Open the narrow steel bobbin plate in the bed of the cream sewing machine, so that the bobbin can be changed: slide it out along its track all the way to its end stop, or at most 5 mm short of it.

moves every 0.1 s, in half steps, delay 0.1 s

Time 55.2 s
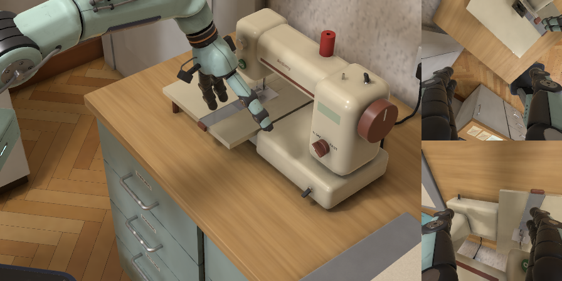C543 R508733528538592490447530579152t500408677i515590678m485590678e412660480 L475687608500600500485500401152t500592677i515409678m485409678e388622589

R506536502
R504528498
R500520494
R494522492
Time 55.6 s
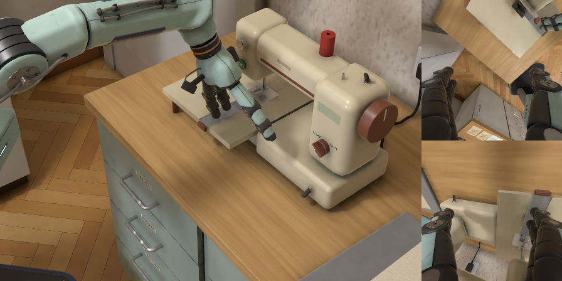C543 R509737528538592492447529580152t500408677i515591678m485590678e413662480 L474687608500600500485500401152t500592677i515409678m485409678e388622589

R485520487
R476520482
R470518477
R466518476i500499501
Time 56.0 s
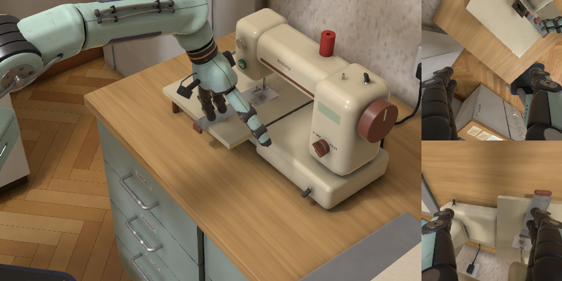C543 R505738525537593493447527581152t500408677i515591678m485590678e412656474 L474687608500600500485500401152t500592677i515409678m485409678e388622589

R466518476i500498501
R467518477
R473518479
R476518482
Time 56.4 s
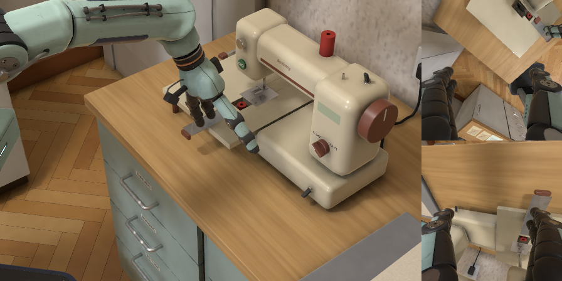C543 R499738520537593494447527581152t500408677i515591678m485590678e409649469 L474687608500600500485500401152t500592677i515409678m485409678e388622589

R481516486
R485516487
R489516491
hold
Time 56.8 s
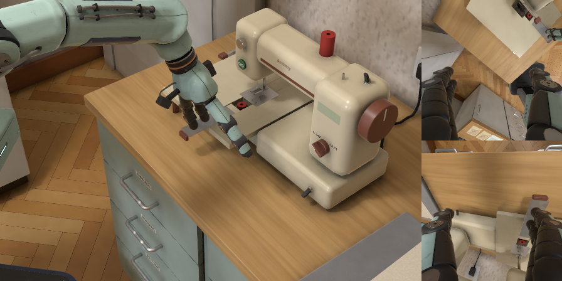C543 R497738519537593494448527581152t500408677i515592677m485590678e407646467 L474687608500600500485500401152t500592677i515409678m485409678e388622589

Ri500496502
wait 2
R497494497i500495502
R495470496
R491438492
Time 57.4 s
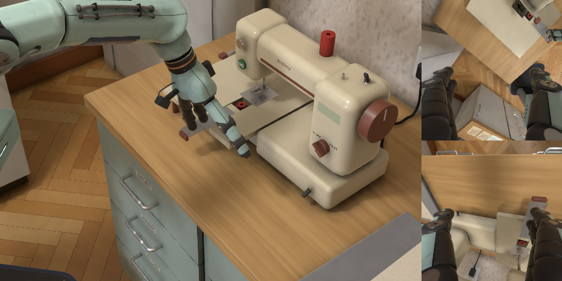C543 R496736518537592492447528580152t500408677i515589679m485590678e406645467 L475687608500600500485500401152t500592677i515409678m485409678e388622589

R479418487i500501500
R470418477i500502499
R462428470i500502499
R464442471
